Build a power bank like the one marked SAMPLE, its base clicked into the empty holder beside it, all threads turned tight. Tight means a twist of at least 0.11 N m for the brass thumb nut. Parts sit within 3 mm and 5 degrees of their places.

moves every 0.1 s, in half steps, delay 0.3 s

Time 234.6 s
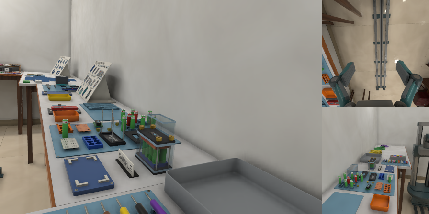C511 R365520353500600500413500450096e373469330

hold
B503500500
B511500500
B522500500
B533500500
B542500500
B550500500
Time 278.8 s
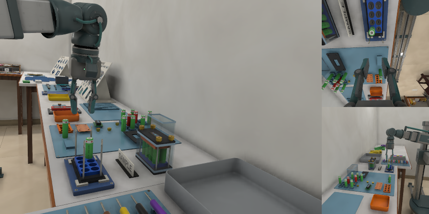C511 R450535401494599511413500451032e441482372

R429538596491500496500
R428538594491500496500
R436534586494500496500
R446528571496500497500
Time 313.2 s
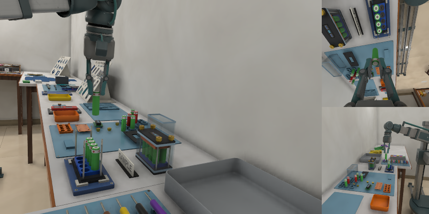C511 R459520396493598517408500461017e448471368

R497610490
R499598498500500500500
R500568500
R500536500
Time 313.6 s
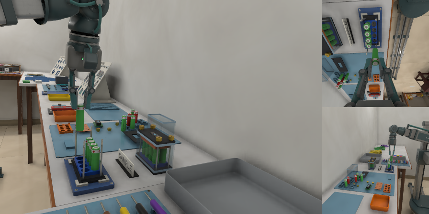C511 R455530384491598515413500450017e444480357

hold
hold
hold
R500500500
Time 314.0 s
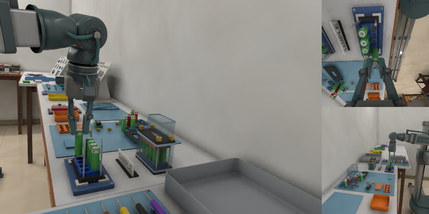C511 R455544383491598515413500450017e443491356

R502502499
R504504500
R507506501
R505508502
R503510501
R500510500
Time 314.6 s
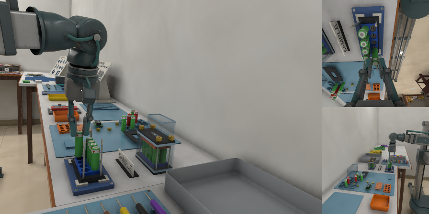C511 R455545383491598515413500450017e444491356

R500508500
R500506500
hold
hold
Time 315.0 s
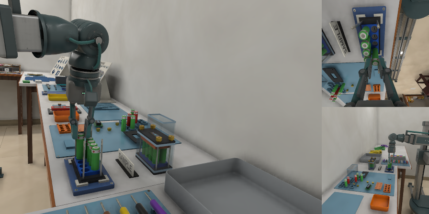C511 R456546383491598515413500450017e444493357

hold
R500500500500500500515
hold
hold
hold
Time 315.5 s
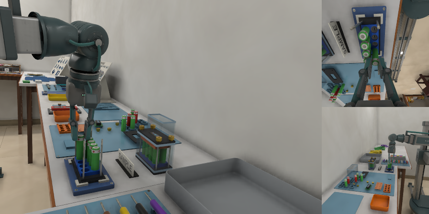C511 R456547383491598515413500450017e444493357

R500494500
R501468502
R502442508
R505430538
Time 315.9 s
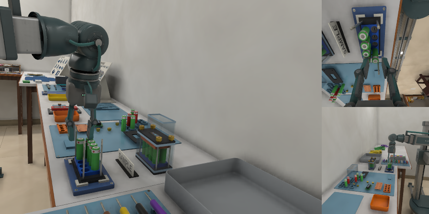C511 R456547383491598515413500450032e444493357

R511438571497500499500
R516466604
R520492620496500497500
R520510626496500497500
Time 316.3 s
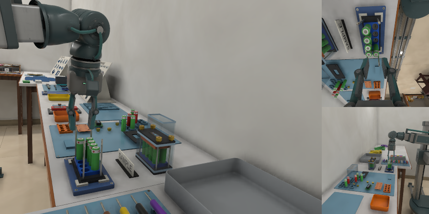C511 R456539385492598515413500450032e445487358

R519516627496500497500
R520518629496500497500
R520518629496500497500
R520516629494500496500
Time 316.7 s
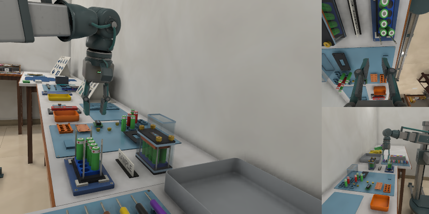C511 R459536405493599513413500450032e449483378

R520516626
R520516629494500496500
R521516628
R520516629496500496500
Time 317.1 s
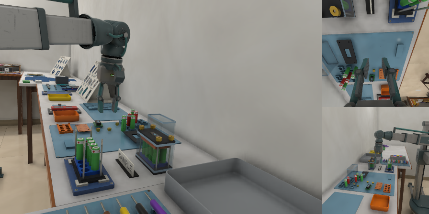C511 R463539428494599510413500450032e453485401

R520518626496500496500
R519518627
R520518626495500498500
R520516629495500498500
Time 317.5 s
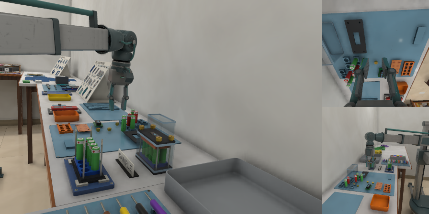C511 R467542450496600506413500450032e457487425

R520516629496500497500
R519516627496500497500
R518516621496500497500
R516514604
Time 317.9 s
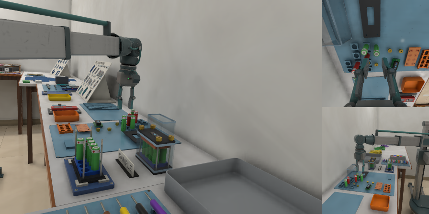C511 R470545473498600502413499450032e460490449

R513510581
R508506547
hold
R501500506
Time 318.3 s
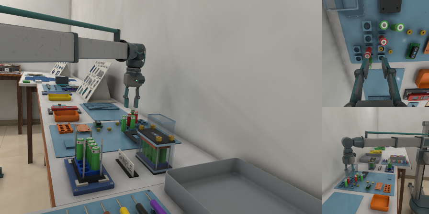C511 R473548495499600500413499450032e463492472

hold
hold
R499508503
R498516505499500498500
R498522505
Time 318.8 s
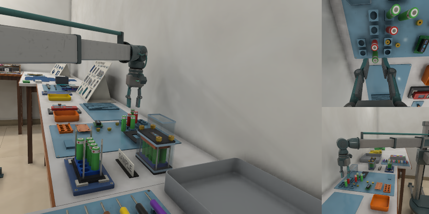C511 R474548501500600500413500450032e464493478

R497522504
R500516500
R500512500
hold
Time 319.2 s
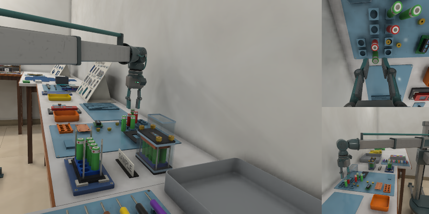C511 R474550501500600500413500450032e464494479

hold
hold
R500500500500500500480
hold
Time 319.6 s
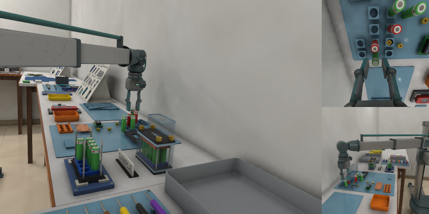C511 R474553501500600500413500450032e464497479

hold
hold
hold
hold
R500494500500500500493
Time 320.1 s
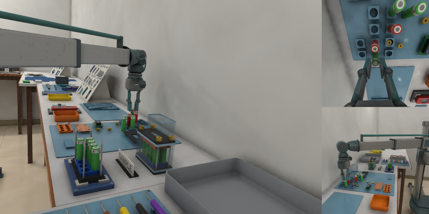C511 R474553501500600500413500450017e464497479

R500468500500500500504
R499436498
R498404492
R496388479
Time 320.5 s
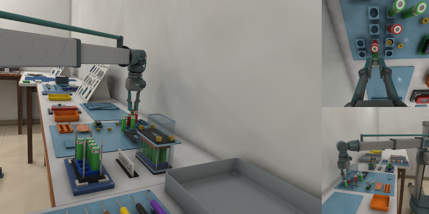C511 R474552501500600500413500450017e464497479

R494402447
R491428415
R487458388
R485474376
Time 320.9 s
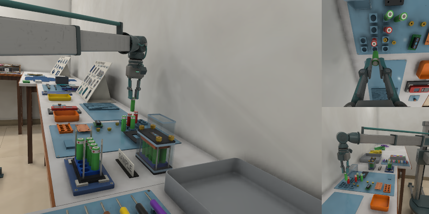C511 R474536499500600500413500450017e463484477

R484484369
R484486369
R482488370
R482488370
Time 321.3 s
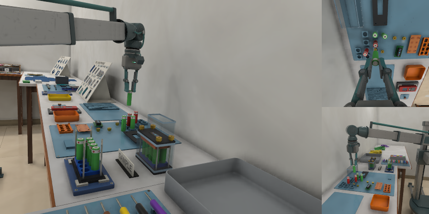C511 R471528480500600500413500450017e461475460

R484488369
R484488369
R484486369
R484488369
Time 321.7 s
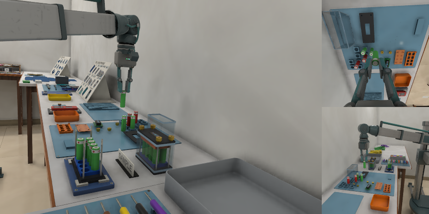C511 R468526457500600500413500450017e457473438

R484488369
R483488372
R485486371
R482488370
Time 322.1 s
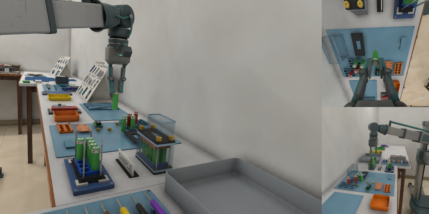C511 R466524434500600500413500450017e454472415

R484488369
R482488370
R484488369
R484494374
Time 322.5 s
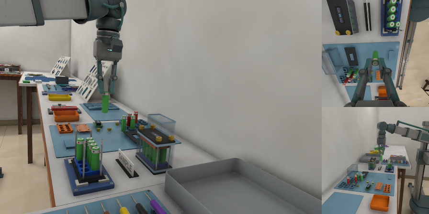C511 R463521411500600500413500450017e450471393

R487522388
R488558408
R492592444
R497608472
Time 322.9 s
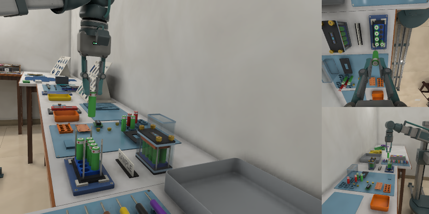C511 R460520388500600500413501450017e445470371

R499602494
R500584500
R500550500
hold
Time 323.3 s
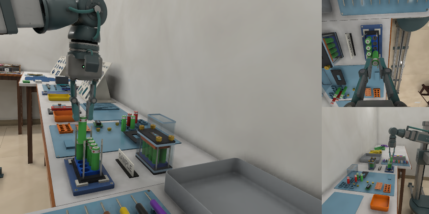C511 R459536378500600500413500450017e443481360

hold
hold
R500502500
R499504503
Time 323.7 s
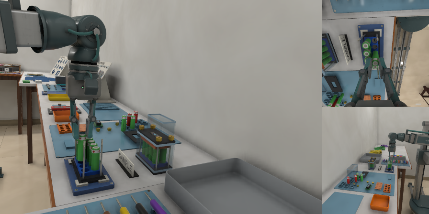C511 R459544378500600500413500450017e442490359

R498504505
R499506507
R498508505
R499510503
R501510502
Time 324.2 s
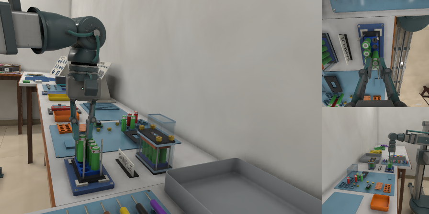C511 R459545379500600500413500450017e442491360

R500510500
hold
hold
hold
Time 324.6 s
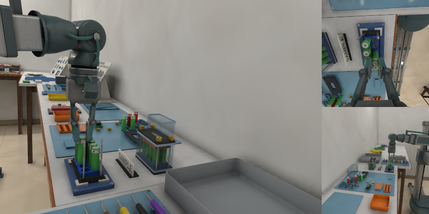C511 R459547379500600500413500450017e442492360

R500500500500500500515
hold
hold
hold
hold
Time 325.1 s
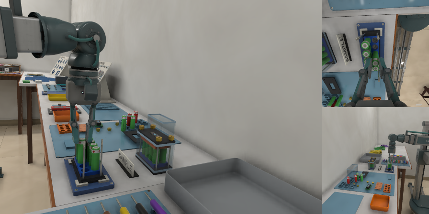C511 R459547379500600500413500450017e442493360

hold
R501496502
R501470506
R503442519500498500500
R506434553500492500500
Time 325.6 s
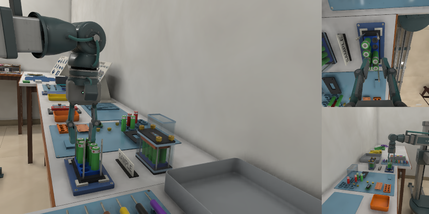C511 R459547379500600500413500450032e442493360

R512446586500484500500
R515474615500478500500
R517496628501472502500
R517514632501470502500
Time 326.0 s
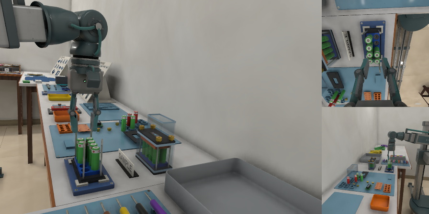C511 R459540383501600500414500449032e443487363

R517520632500468500500
R516524631500466500500
R518522630500464500500
R518522630500464500500
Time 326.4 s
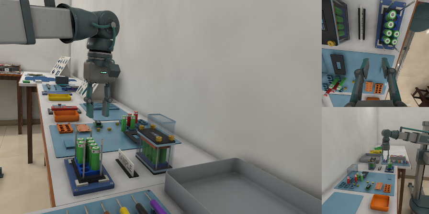C511 R462537404500600500423500436032e448484384

R519522632502466499500
R516522631503466501500
R516524631503468501500
R516524631500470500500
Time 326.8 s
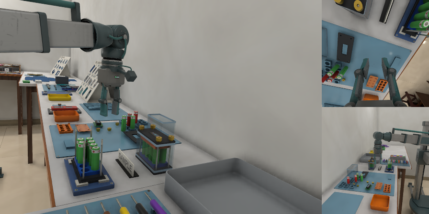C511 R465541427500600499438499421032e452487406

R516522626500474500500
R515518606500480500500
R511514584502484499500
R505508551
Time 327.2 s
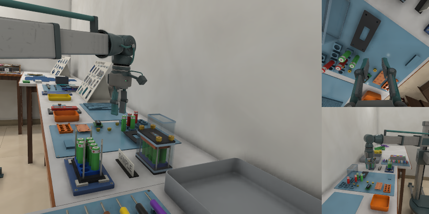C511 R468546453500600499457500410032e457491434

R503504523
hold
hold
hold
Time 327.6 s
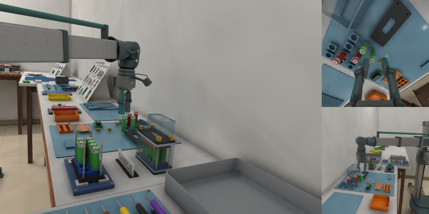C511 R470548467500600500465500406032e458493444

hold
hold
R501500497
hold
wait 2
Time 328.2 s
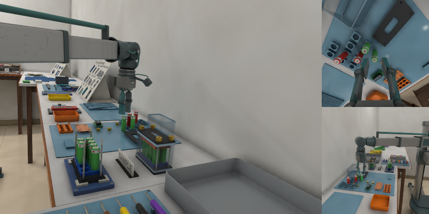C511 R470548467500600500465500406032e458493445

R500504500
R499508498
R498512501
R498512505
R498514505
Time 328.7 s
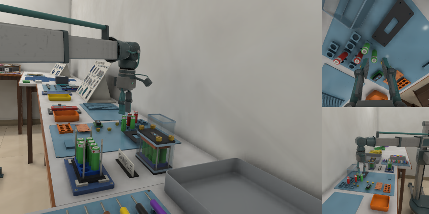C511 R470548467500600500465500406032e459493445

R499516503
R498514501
R500510500
R500506500
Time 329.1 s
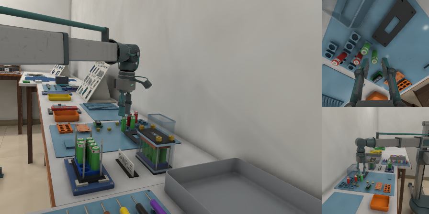C511 R470551467500600500465500406032e458495445

hold
hold
hold
R500500500500500500480
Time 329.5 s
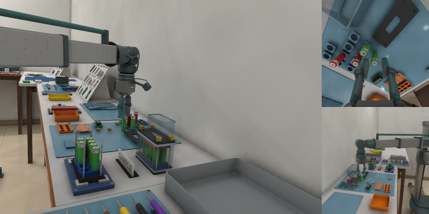C511 R470553467500600500465500406032e458497445

hold
hold
hold
hold
hold
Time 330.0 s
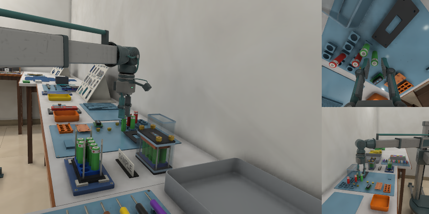C511 R470553467500600500465500406025e458497445

R498490492500502500493
R496470475500504500500
R496454446500508500500
R494446416500514500504
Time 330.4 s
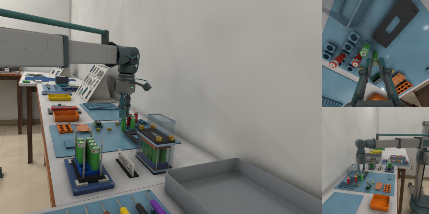C511 R470553467500600500465500406017e458496445

R490446395500518500500
R488450385498522501500
R489450383498524501500
R490454382498526501500
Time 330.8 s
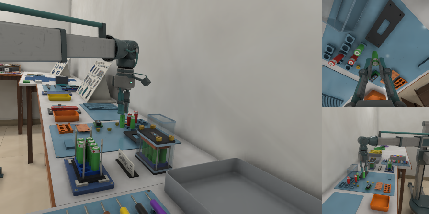C511 R469546460500600500461500408017e457491437

R490452382500528500500
R489452383500528500500
R489452383500530500500
R489454383498530501500
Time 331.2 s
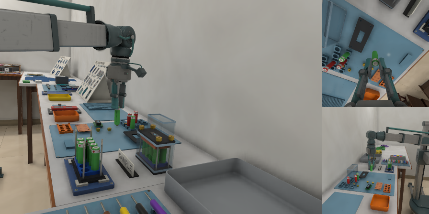C511 R467537439500600500448500414017e455483418

R489454383498530501500
R489454383498528501500
R489452383500528500500
R489454383500526500500
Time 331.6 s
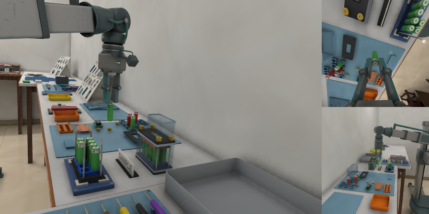C511 R465529418500600500434500425017e452477397

R490462382500526500500
R489480380498524501500
R490514391497520499500
R491556411497516499500
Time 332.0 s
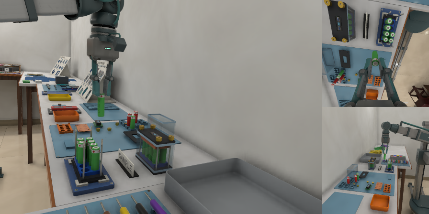C511 R463520397500600501422500438017e449470378

R494592438
R498612465500506500500
R498608483
R499590494
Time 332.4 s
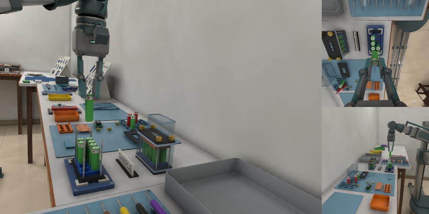C511 R461521378500600500414500448017e446472360

R499562498
R500532500
hold
hold
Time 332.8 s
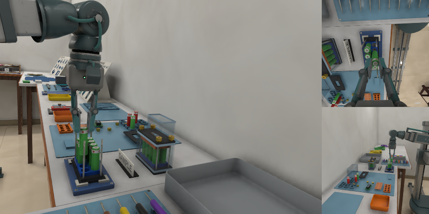C511 R461540373500600500413500451017e444487355

hold
R501502502
R501504502
R502504504
R499506507
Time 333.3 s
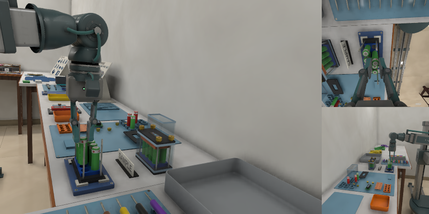C511 R461544373500600500413500451017e444490355

R498508505
R499510503
R500510500
R500510500
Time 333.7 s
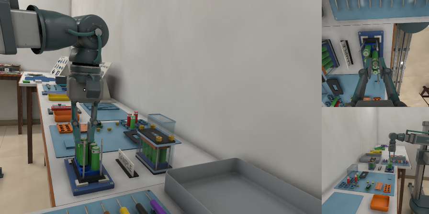C511 R461545374500600500413500451017e444491355

R500508500
hold
hold
hold
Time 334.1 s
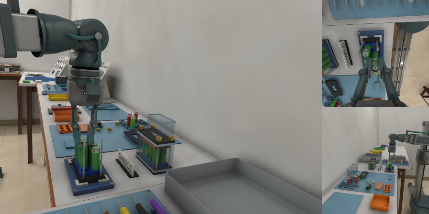C511 R461547374500600500413500451017e444493356

R500500500500500500515
hold
hold
hold
hold
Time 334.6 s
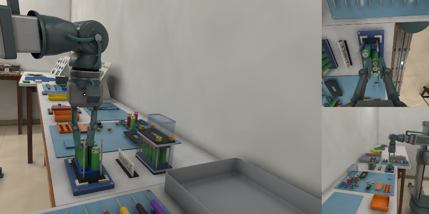C511 R461548374500600500413500451017e444493356

hold
R501494502
R501470506
R502444517
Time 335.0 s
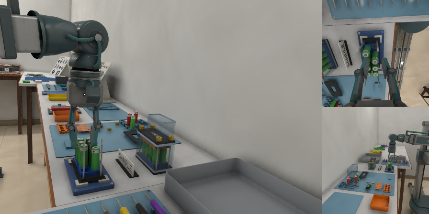C511 R461548374500600500413500451032e444493356

R508434547
R514442582
R521468610
R524492624
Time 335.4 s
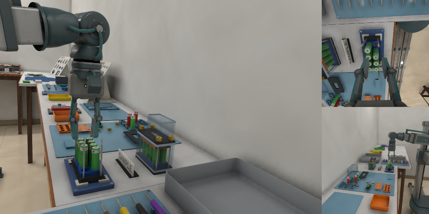C511 R461541376500600500413500451032e445489357

R523510627
R524518629
R523522627
R523522627
